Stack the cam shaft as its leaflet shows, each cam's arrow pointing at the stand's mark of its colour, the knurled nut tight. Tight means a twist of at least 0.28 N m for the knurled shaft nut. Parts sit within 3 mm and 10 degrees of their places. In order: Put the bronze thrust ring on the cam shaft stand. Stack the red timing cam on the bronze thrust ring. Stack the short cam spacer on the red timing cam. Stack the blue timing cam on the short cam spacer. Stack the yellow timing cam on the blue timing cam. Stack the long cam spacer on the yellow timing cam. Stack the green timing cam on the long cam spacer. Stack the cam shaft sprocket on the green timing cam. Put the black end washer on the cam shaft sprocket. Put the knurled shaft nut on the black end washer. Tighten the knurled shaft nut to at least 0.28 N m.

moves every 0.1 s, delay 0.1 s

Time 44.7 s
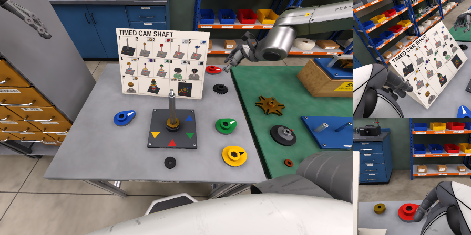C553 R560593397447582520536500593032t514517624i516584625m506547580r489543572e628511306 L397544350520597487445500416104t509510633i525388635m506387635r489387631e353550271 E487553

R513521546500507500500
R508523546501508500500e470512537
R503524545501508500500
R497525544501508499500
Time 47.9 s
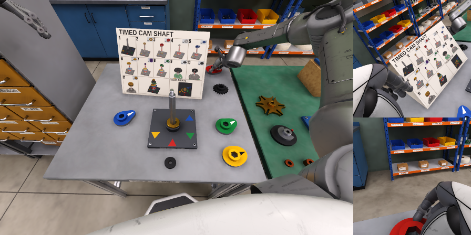C553 R558626439453583531556500583026t515521623i517580624m506547580r489543572e597533339 L397544350520597487445500416104t509510633i525388635m506387635r489387631e353550271 E487553

Ri500499500
hold
R500500498t500501500
Rt501504500
Rt501505500
Rt500503499i500495498
Rt501510497i502487496m500500497r500500497
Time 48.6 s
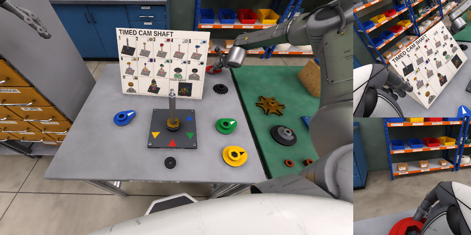C553 R558626439453582531556500583024t515523623i517580624m506547580r489543572e597533339 L397544350520597487445500416104t509510633i525388635m506387635r489387631e353550271 E487553

R501499498t501517495i503480493
R500494498t501520494i503479492m500500496r500500497
R501486497500501500500t501521494i503479492m500500497r500500497
R503472495500502500500t502521494m500500497r500500497
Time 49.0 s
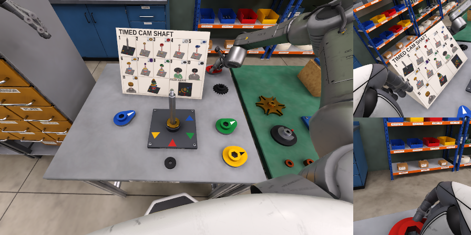C553 R558626439453583531556500583022t515524622i517577623m506547577r489543568e597533339 L397544350520597487445500416104t509510633i525388635m506387635r489387631e353550270 E487553

R506460492500504500500t502521494m500500497r500500497
R511450484500509500500t501521494m500500497r500501497
R514447477500513500500t501521494m500500497r500501497
R513447472500514500500t501521494m500500497r500501497e515466480
